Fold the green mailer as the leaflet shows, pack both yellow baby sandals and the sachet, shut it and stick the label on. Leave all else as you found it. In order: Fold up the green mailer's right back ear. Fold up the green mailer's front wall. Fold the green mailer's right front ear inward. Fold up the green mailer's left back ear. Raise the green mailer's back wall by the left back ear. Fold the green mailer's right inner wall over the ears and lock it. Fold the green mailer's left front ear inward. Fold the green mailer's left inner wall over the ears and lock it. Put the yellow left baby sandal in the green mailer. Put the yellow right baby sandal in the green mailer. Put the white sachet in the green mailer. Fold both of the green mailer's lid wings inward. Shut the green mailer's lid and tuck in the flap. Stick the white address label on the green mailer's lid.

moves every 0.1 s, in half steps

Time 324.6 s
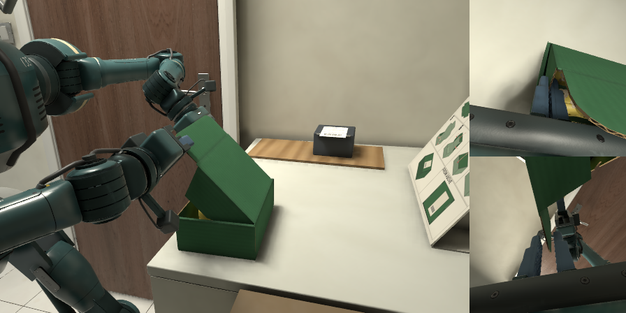C519 R474547395531506595431570518018e399545296 L493567435567572481477496403001e449523521

hold
R500500500500500500497
hold
R500500500500500500497
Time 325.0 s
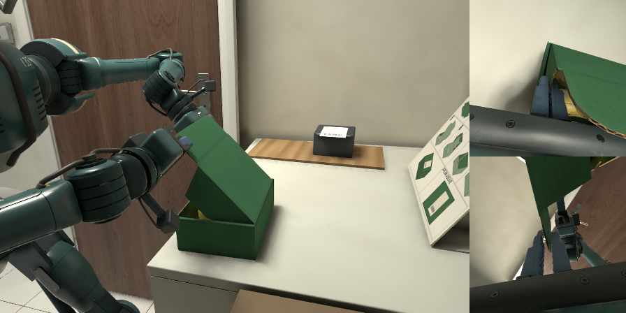C519 R474547395531506595431570518012e399545296 L493567435567572481477496403001e449523521

hold
R500500500500500500497
hold
R500500500500500500497
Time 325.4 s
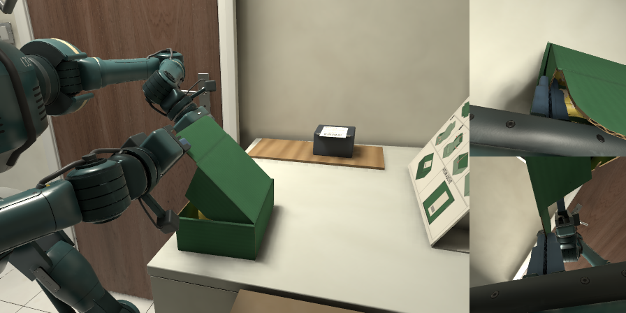C519 R474547395531506595431570518002e399544296 L493567435567572481477496403001e449523521

hold
hold
hold
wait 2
L500500500500500500513
